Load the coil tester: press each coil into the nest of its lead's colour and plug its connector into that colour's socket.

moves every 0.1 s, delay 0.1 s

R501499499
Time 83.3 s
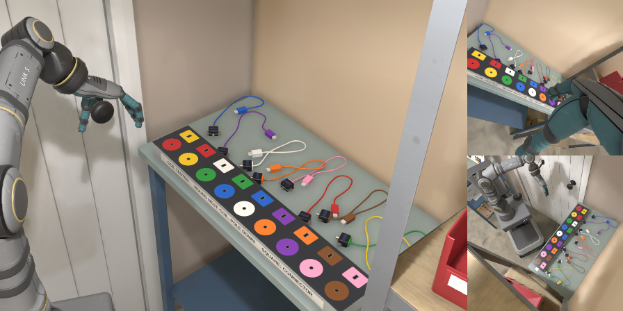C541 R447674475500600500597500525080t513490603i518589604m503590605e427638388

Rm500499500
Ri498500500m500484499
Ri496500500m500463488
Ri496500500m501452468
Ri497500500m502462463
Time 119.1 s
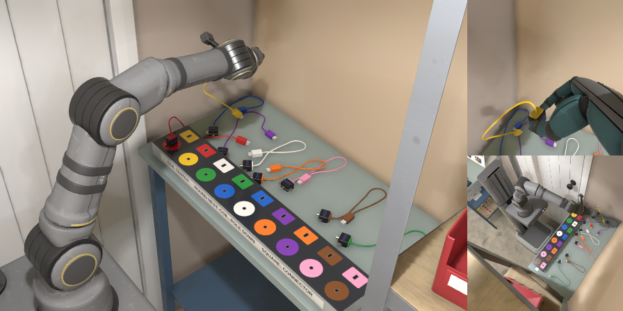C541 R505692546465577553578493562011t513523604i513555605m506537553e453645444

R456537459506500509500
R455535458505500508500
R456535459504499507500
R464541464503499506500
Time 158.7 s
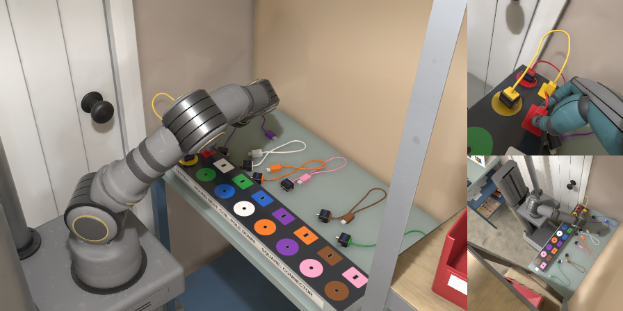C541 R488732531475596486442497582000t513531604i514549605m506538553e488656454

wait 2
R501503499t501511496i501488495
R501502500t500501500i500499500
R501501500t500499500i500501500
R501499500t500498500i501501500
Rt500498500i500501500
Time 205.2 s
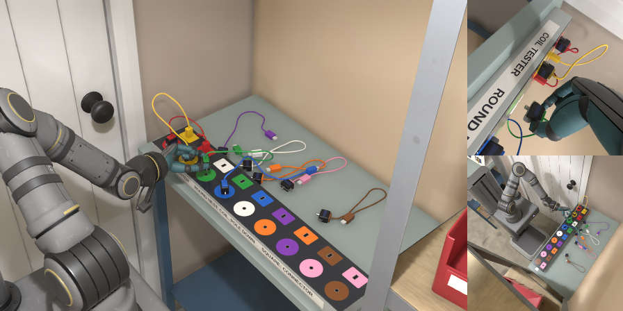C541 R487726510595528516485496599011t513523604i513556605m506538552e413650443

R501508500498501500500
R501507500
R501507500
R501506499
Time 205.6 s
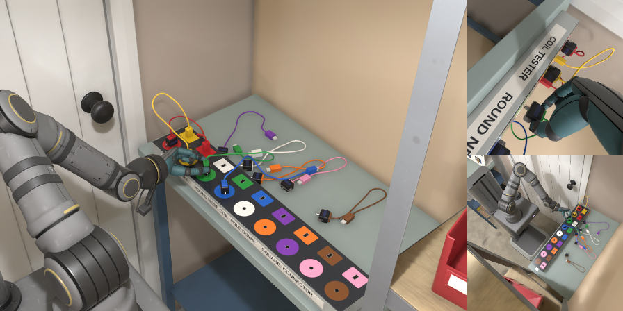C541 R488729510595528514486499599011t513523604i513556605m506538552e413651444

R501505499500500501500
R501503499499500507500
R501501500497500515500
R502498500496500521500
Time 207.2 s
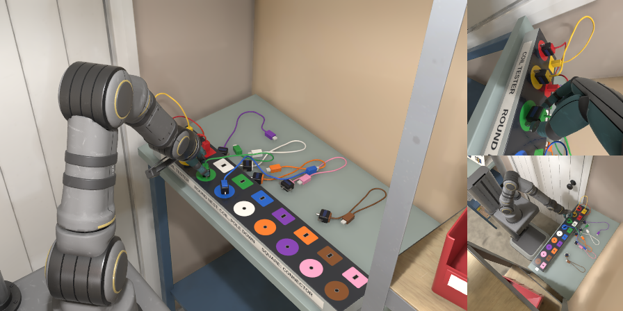C541 R488731510543590505486500599011t512523604i512556605m506538552e455629433

R503498500499499512500
hold
R500499500
Rt501508498i501491498
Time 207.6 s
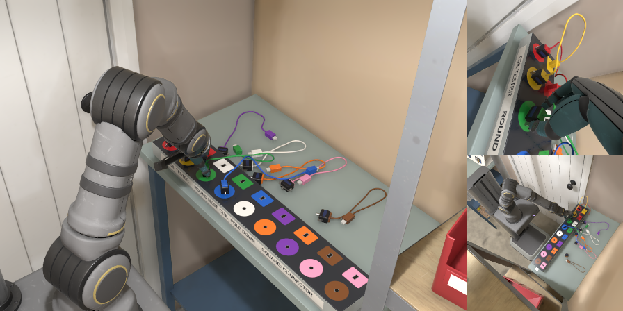C541 R488731510531595504485500599011t513523605i513556605m506538552e467630429

Rt501505499i500495499m500499501
Rt501504499m500499502
Ri501495499m500499503
R500500500
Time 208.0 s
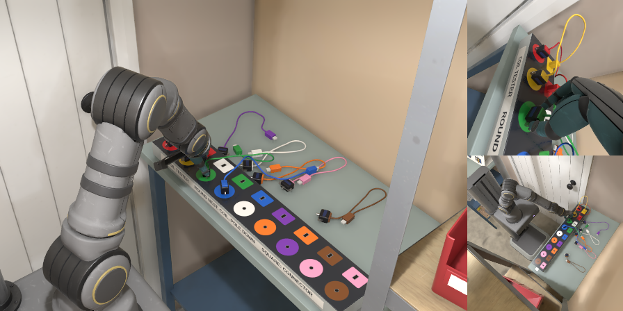C541 R488731510530595504485500599012t513522605i512556605m506537554e467630428

Rm500500502
hold
R500500499
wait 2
Rt501507498i501493498m500500501
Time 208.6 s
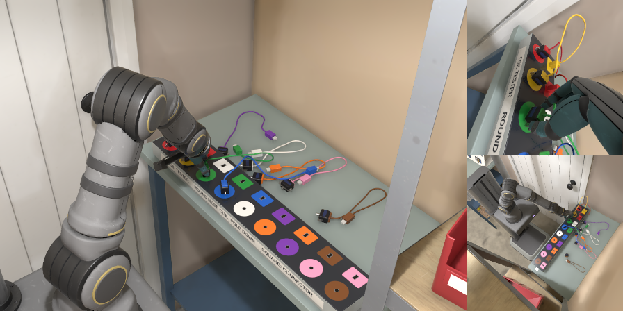C541 R488731510530595505485500599012t513522605i513556605m506537556e467630429

R500501499500500501500t502511497i502489497m499500500
R501503499t502517495i503483495m500500499
R501504499t502515496i502484495m500500498
R500506499t503518495i503481494m500500498
R500507499t503521493i503479492m500501498
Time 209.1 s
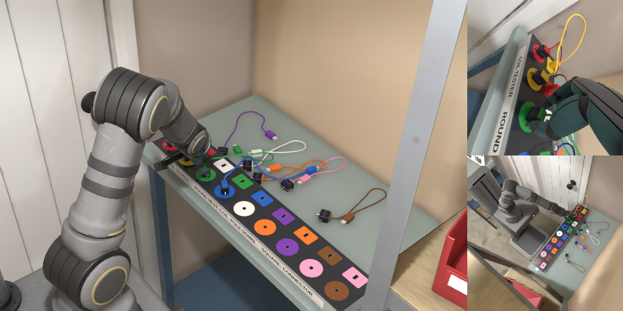C541 R488731510530595505485500599010t513523604i513556605m505537555e468630428

R501508499t504524491i504476491
R501508499499500501500t505526490i505474489
Rt505529488i505471487m500500499
Rt505529488
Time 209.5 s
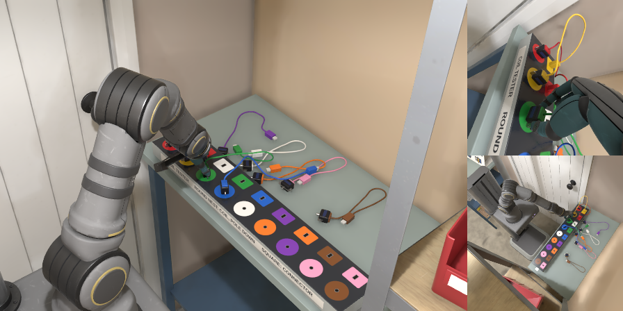C541 R488731510530595505486499599010t511524604i516556605m505538553e468630429

hold
hold
R501505499t505521493i503480493
R501503499500500500500t502506499i501494499
R501501499t500499500i500501500
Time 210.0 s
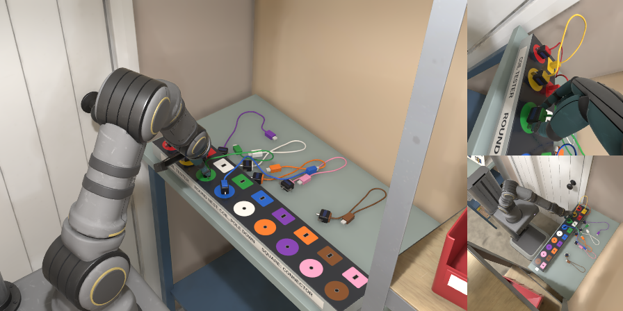C541 R488731510530595505485499599010t509523604i513555605m505538553e469630429

R501499499t500499500i500501500
Rt500498500i500502500
Rt500498500i500502500
Rt501494500i500505500m500499502
Rt503495500i500507500m500500505
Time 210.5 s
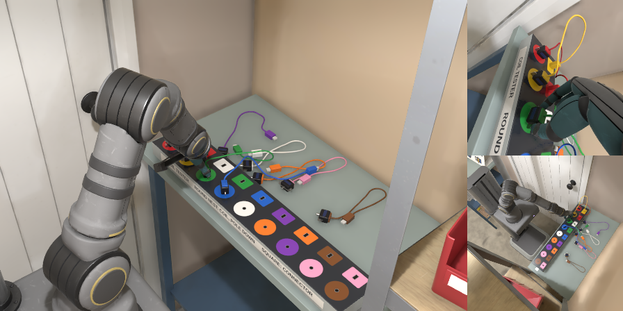C541 R488731510530595505485499599014t509521604i513558605m505538553e469630428

Ri500507500m500500506
Ri499503500m500500505
R500495500500499501500t501500500i499499500m500500505
R499486499501499502500i500498500m500499504
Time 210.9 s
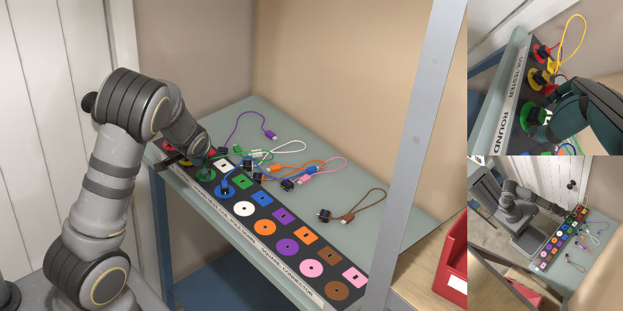C541 R488731510530595505485499599022t512516604i513565605m505537558e468630428

R500474497501497502500
R503461494501495501500
R511457490501492498500e492488470
R523461487502490494500e493490472
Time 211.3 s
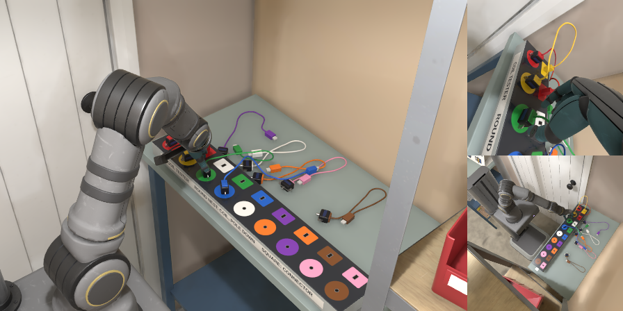C541 R488724509528596507482498598020t512516604i513563605m505536562e468628423

R533472485502489492500e499494477
R542482483502488491500e508498482
R547490481502487491500e516502484
R549494480502486491500
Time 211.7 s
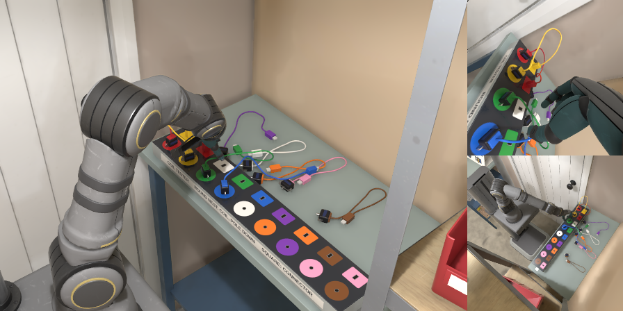C541 R497713505534593512471498596020t512516604i513563605m505536562e467625415

R546495481502488492500
R539495484502491495500
R527497489501494497500
R516498494
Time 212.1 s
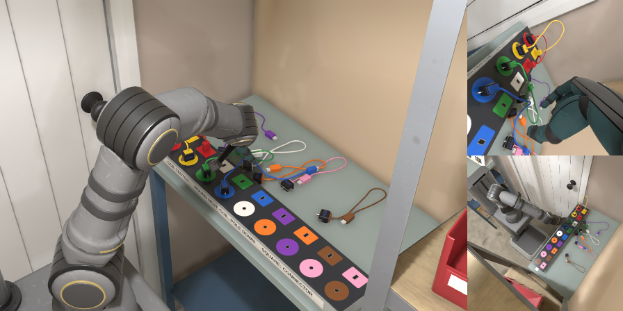C541 R512711499540590520458499591020t512516604i513563605m505536562e474627410

hold
hold
hold
hold
B503503500
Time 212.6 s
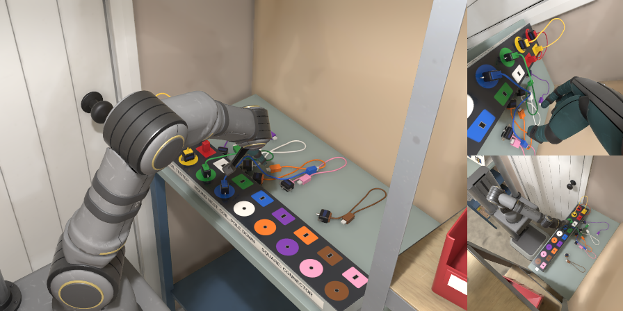C541 R516711498540589521455499589020t512516604i513563605m505536562e475627409

B511511500
B522522500
B532531501
B537537501
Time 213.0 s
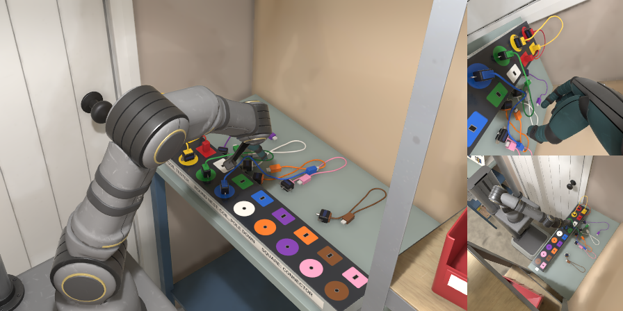C541 R517710503540589521455499590020t512516604i513563605m505536562e476627416

B538538501
B535535501
B528528500
B517517500
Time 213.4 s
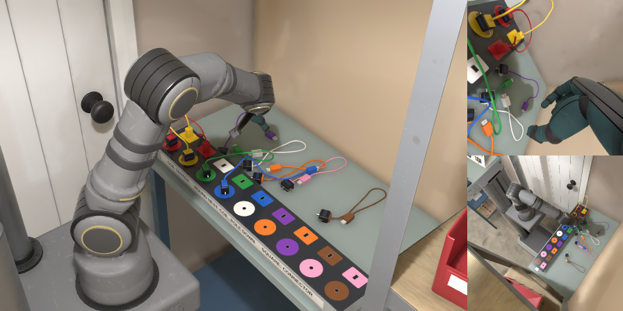C541 R519711527540589521455499589020t512516604i513563605m505536562e479627438

hold
hold
hold
hold
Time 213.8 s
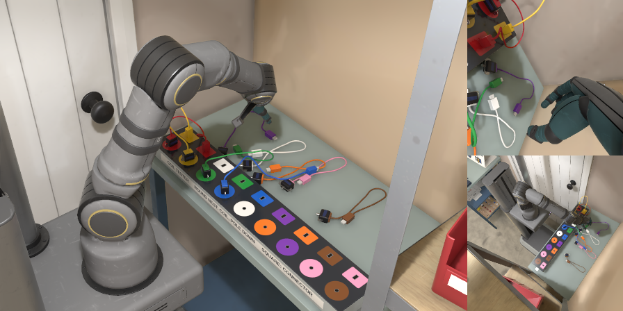C541 R520711533540589521455499589020t512516604i513563605m505536562e479627444

hold
hold
R511496495
R522493489
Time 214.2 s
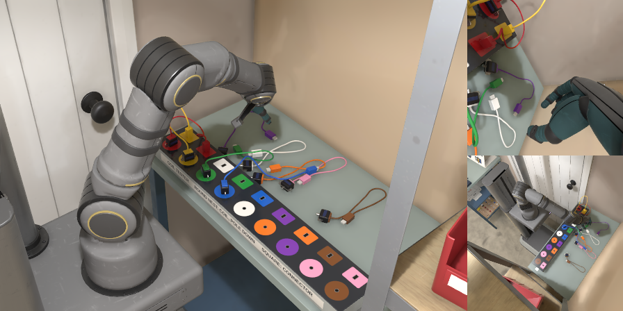C541 R520711533540589521455499589020t512516604i513563605m505536562e479627444

R539495482500499499500
R550501476501498499500
R555515474501497498500
R553531475501497498500
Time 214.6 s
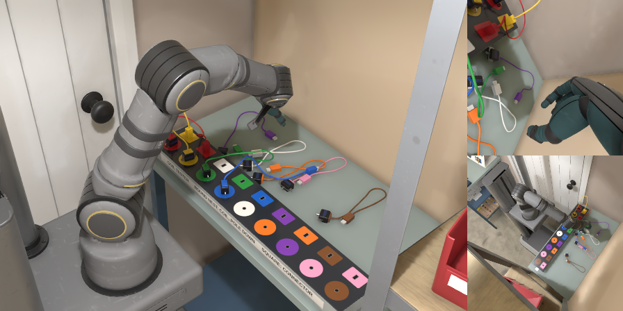C541 R530709528541589522454499589020t512516604i513563605m505536562e482629443

R543546480500497498500
R531556486500498498500
R519554493
R511545497500499499500e525525504
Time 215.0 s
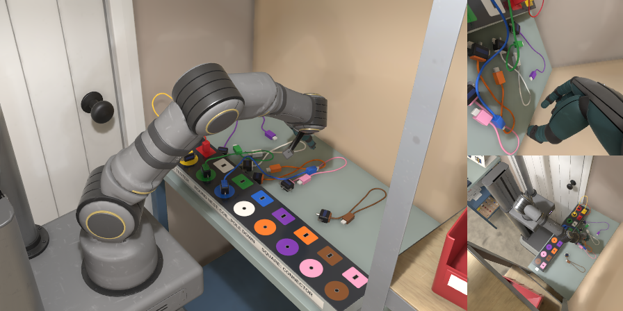C541 R545722521542588524451500587020t512516604i513563605m505536562e496637441

R505528499e514515505
R502514500
hold
hold
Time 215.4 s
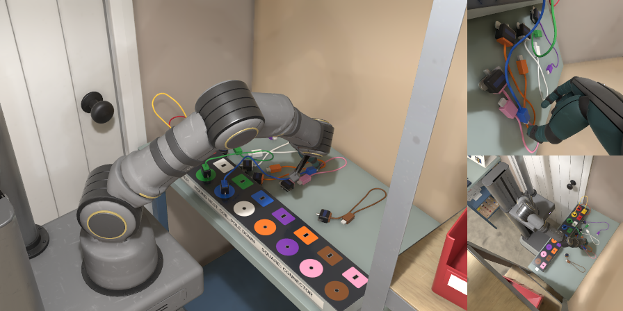C541 R548734521542588524450500587020t512516604i513563605m505536562e502644442

hold
R501505501502500502500t501502500i500498500
R502510502504500503500t501505500i500496500
R502516502505499504500
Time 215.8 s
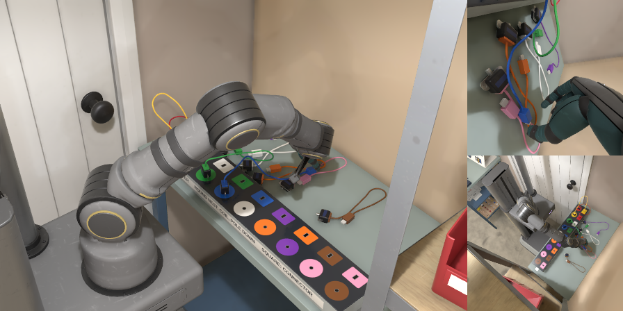C541 R548735521541588525450499587019t512517604i513562605m505536562e503644442

R501518501505499504500t500504500i500496500
R501516500t500503500i500496500
R500511500t500506499i500494499
R500506500t500501500i500499500
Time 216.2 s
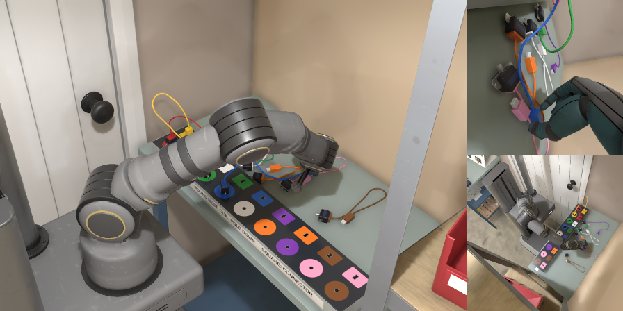C541 R548741521538588530450493586012t513522604i513557605m505536562e507650440

Rt500505499i500495499
Rt501515496i502486496m500500498
Rt500503500i500497500m499500500
Rt500495501i500504501m500500501
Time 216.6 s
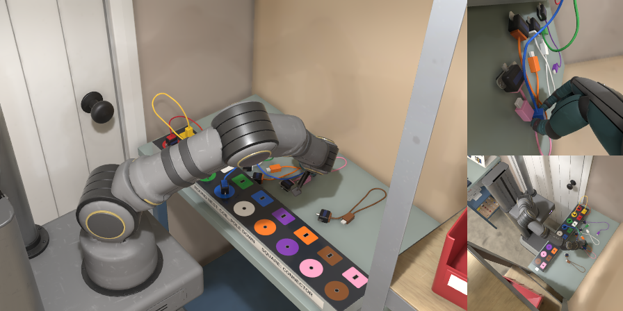C541 R548742521538588530450492586001t513529603i514550604m506536561e508651439

Rt499492502i499507502
hold
Rt500501500i499500500
Rt500507500i500495500
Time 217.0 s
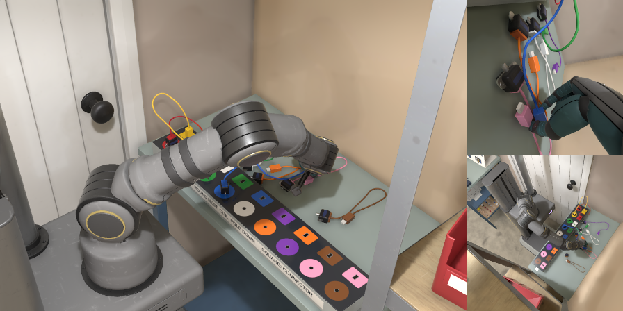C541 R548742521538588530450492586011t512522605i513556606m506536563e508651439

Ri500494500
Rt500506500
Rt501506500i501494500
Rt500503499i500497499
